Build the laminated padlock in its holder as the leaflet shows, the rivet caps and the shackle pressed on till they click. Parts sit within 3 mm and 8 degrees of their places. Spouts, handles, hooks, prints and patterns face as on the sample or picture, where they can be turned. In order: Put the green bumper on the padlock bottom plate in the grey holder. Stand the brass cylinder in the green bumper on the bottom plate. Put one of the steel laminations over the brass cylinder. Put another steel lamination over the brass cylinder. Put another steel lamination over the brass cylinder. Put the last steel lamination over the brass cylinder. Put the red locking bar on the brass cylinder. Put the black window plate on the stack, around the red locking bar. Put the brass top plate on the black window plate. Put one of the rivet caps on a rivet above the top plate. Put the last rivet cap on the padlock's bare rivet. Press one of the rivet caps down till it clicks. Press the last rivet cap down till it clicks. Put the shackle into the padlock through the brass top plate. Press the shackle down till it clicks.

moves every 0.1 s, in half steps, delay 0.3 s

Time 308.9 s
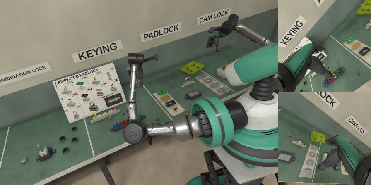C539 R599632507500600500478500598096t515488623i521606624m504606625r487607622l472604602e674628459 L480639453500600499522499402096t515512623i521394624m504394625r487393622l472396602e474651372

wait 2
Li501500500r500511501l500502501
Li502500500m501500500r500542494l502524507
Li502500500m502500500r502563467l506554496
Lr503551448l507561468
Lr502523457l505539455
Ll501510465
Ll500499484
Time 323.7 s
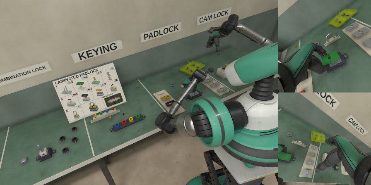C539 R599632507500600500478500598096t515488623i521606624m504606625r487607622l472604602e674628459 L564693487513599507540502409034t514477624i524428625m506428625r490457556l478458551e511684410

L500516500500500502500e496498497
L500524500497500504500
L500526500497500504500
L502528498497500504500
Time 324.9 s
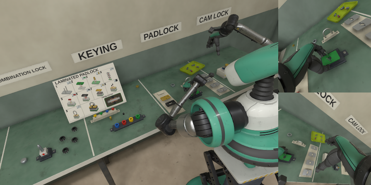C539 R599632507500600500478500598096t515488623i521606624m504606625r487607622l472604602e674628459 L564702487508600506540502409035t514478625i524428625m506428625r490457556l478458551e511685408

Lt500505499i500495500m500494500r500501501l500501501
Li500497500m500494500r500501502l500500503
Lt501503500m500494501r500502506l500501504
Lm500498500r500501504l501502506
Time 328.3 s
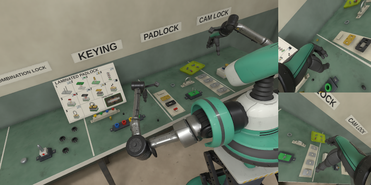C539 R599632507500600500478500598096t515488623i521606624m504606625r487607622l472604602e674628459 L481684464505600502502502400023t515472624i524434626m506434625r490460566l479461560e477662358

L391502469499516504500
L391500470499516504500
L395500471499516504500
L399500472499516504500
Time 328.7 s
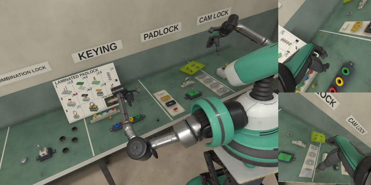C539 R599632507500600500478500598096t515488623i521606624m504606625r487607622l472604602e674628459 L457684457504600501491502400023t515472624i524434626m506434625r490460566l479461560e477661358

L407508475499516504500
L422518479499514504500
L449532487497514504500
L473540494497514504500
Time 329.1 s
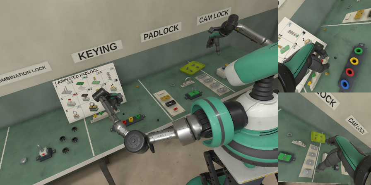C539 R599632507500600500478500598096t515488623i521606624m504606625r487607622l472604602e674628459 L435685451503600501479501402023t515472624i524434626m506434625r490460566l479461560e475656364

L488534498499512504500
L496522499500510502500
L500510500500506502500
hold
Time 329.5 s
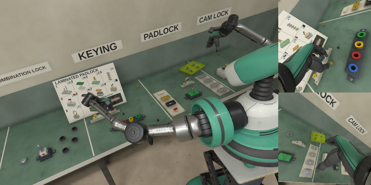C539 R599632507500600500478500598096t515488623i521606624m504606625r487607622l472604602e674628459 L423690448501600500468501405023t515472624i524434626m506434625r490460566l479461560e476655375

L500500498
hold
hold
L500506498t500499500i500501500
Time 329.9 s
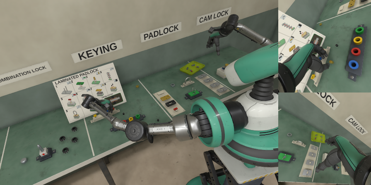C539 R599632507500600500478500598096t515488623i521606624m504606625r487607622l472604602e674628459 L423694448500600500464500407023t515472624i524434626m506434625r490460566l479461560e476655377

L503514496t501495499i500503499m500502499r500500499l500500499
L503522494t500499500i500501500m500501500r500501500l500501500
L503526494m500501500r500501500l500501500
L503526496r500500501l500500501
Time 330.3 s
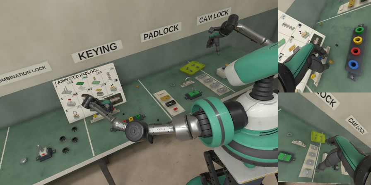C539 R599632507500600500478500598096t515488623i521606624m504606625r487607622l472604602e674628459 L423694447500600500464500407023t515472624i524434626m506434625r490460566l479461560e476656377

L502522500r500499500l500499500
L500516500
L500510500
hold
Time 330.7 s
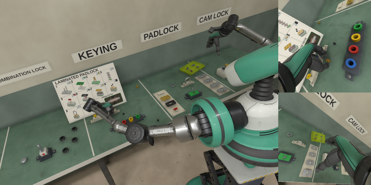C539 R599632507500600500478500598096t515488623i521606624m504606625r487607622l472604602e674628459 L423699447500600500464500407020t515471624i524435625m506435625r490460566l479462560e476658375

hold
Lt500497500i500503500m500503500
Lt500495500i500505500m500505500
Lt500495500i500506500m500505500
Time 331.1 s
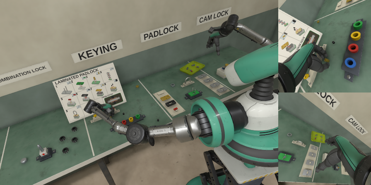C539 R599632507500600500478500598096t515488623i521606624m504606625r487607622l472604602e674628459 L423702447500600500464500407021t515471624i524435626m506436625r490459566l478461560e477659375

Lt500495500i500506500m500505500
Lt500496500i500506500m500505500
Lt500496500i500506500m500505500
Lt500500499m500500499
Lt500495498i499502498m500502498r500500499
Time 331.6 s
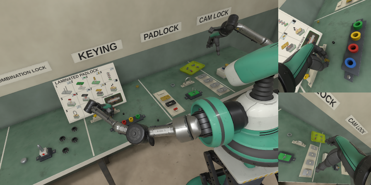C539 R599632507500600500478500598096t515488623i521606624m504606625r487607622l472604602e674628459 L423702447500600500464500407011t515466624i524440626m506440625r490459566l478461560e477659375

Lt501490497i499503498m500504498r500500497l501500498
hold
Lt501493498i499503499m500503499r500500497l501500497
Lr500500497
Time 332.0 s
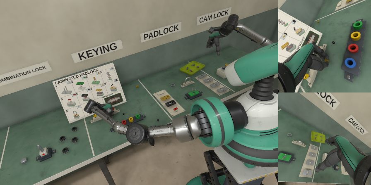C539 R599632507500600500478500598096t515488623i521606624m504606625r487607622l472604602e674628459 L423702447500600500464500407007t515466624i524445626m506443625r490459566l478461560e477659375

Lm500504498l500500498
Lt500493498r500500497l500500498
Ll500500498
L500498500t500492498r500500497l500499498
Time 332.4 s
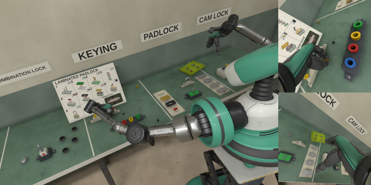C539 R599632507500600500478500598096t515488623i521606624m504606625r487607622l472604602e674628459 L423702447500600500464500407005t515464624i524444625m506443625r490459562l479461557e477659375

L500490500i499504499l500499498
L500476500m499504498r499499498l500499498
L502454498l500499498
L506436499r500499499
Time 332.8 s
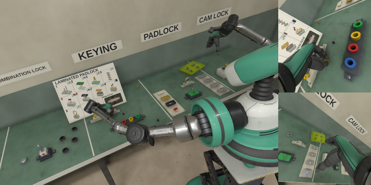C539 R599632507500600500478500598096t515488623i521606624m504606625r487607622l472604602e674628459 L423702447500600500464500407005t515464624i524444625m507443625r490460559l479460554e477659375

L520424505t501491497r500499499
L539426512500502500500
L568446518500504500500i499505498r500499499e495494463
L591470525500508498500m500505498r500499499e498498455
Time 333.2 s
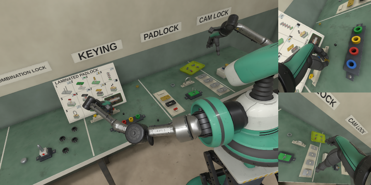C539 R599632507500600500478500598096t515488623i521606624m504606625r487607622l472604602e674628459 L424693447500600500464500407005t515464624i523444626m506443625r490459557l478459552e476656374

L605488529500510498500
L607496531500512498500
L609500531500514498500
L607500531500516498500
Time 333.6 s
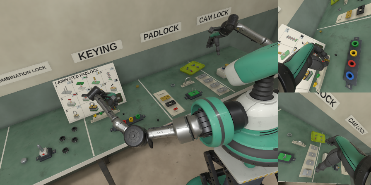C539 R599632507500600500478500598096t515488623i521606624m504606625r487607622l472604602e674628459 L436682450499600500461500408005t515464624i523445626m506443625r490458556l478459551e475654367

L607500531500516498500
L607500531500516498500
L607498531500516500500
L607500531500516500500
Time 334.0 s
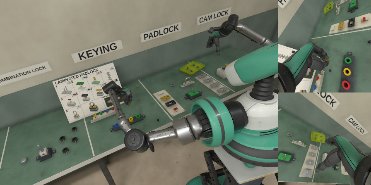C539 R599632507500600500478500598096t515488623i521606624m504606625r487607622l472604602e674628459 L456681456500600500454500411005t515464624i523445625m506443625r490457556l478459551e476657364

L605498531502516498500
L605500531502516498500
L607500531500514498500
L607498531500514500500
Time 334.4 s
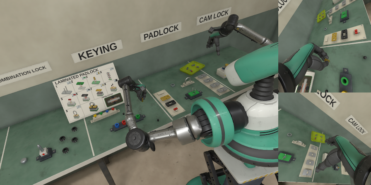C539 R599632507500600500478500598096t515488623i521606624m504606625r487607622l472604602e674628459 L478681463499600499444499417005t515464624i523445625m506443625r490457556l478459551e477661368

L605498531500516500500
L605498529500516498500
L607498529502516498500
L607498529502516500500
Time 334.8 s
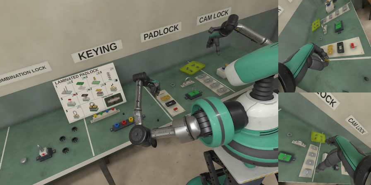C539 R599632507500600500478500598096t515488623i521606624m504606625r487607622l472604602e674628459 L504681470500600500434500425005t515464624i523445625m506443625r490457556l478459551e480666378

L605500531500514500500
L605500531500514498500
L605498531500516498500
L605498531502516500500
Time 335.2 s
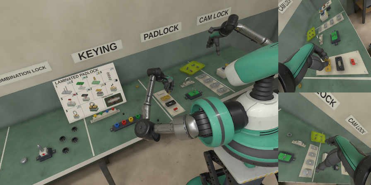C539 R599632507500600500478500598096t515488623i521606624m504606625r487607622l472604602e674628459 L526681476500600500426500433005t515464624i523445625m506443625r490457556l478459551e486670391

L601498528502516500500
L593500525500514500500
L578504523500514498500
L562510519502516498500
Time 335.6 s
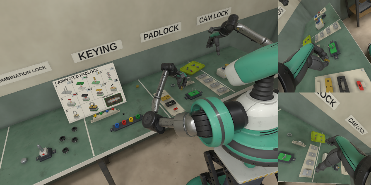C539 R599632507500600500478500598096t515488623i521606624m504606625r487607622l472604602e674628459 L546681482500600499419500441005t515464624i523445625m506443625r490457556l478459551e496672405

L543520512502514500500
L525528506500512500500
L510528501500510498500
L502518500502508498500
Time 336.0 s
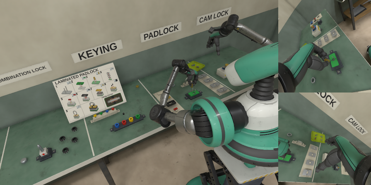C539 R599632507500600500478500598096t515488623i521606624m504606625r487607622l472604602e674628459 L565683488500600500413500452005t515464624i523445625m506443625r490457556l478459551e505672415

L500508500
L500502500500502500500
hold
hold
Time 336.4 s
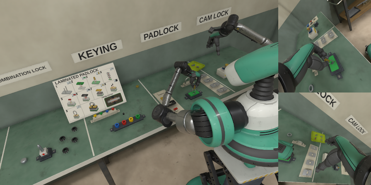C539 R599632507500600500478500598096t515488623i521606624m504606625r487607622l472604602e674628459 L569688489500600500409500458005t515464624i523445625m506443625r490457556l478459551e508674416

hold
L498508498502500498500
L497518495505500497500
L496526497505500497500
L498530500
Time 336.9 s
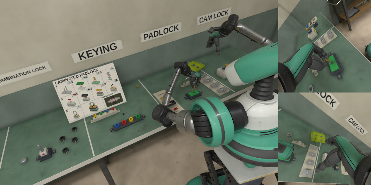C539 R599632507500600500478500598096t515488623i521606624m504606625r487607622l472604602e674628459 L569688489500600500409500459005t515464624i523445625m506443625r490457556l478459551e508674416

L500526500
L500520500
L500514500
L498512498t500491497
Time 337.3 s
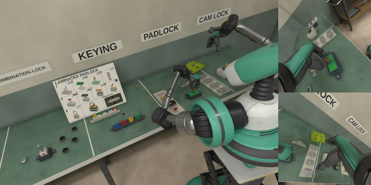C539 R599632507500600500478500598096t515488623i521606624m504606625r487607622l472604602e674628459 L568692488502600503409503459005t515464624i524444625m506443625r490457556l478459551e507677413

L500510498
L500508500
L500506500
hold
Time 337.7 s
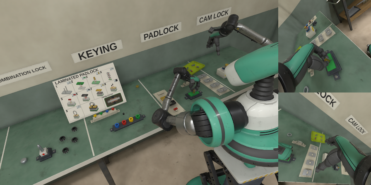C539 R599632507500600500478500598096t515488623i521606624m504606625r487607622l472604602e674628459 L569697488502600503409503459005t515464624i524444625m506443625r490457556l478459551e507678412

hold
Lt500496499i500502499m500502499
Lt501500500i500501500m500501500
Lt500501500i500499500m500499500
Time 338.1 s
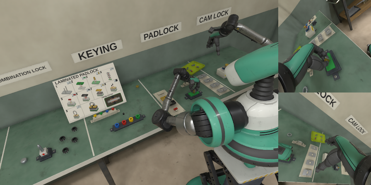C539 R599632507500600500478500598096t515488623i521606624m504606625r487607622l472604602e674628459 L568698488502600503409503459005t515464624i524444625m506443625r490457556l478459551e507679411

Lt500502500i500498500m500498500
Lt500502500i500497500m500497500
Lt500503500i500497500m500497500
Lt500504500i500494500m500495500r500500503l500501502
Lr500501504l501502505
Lm500498500r500502507
Ll500501502
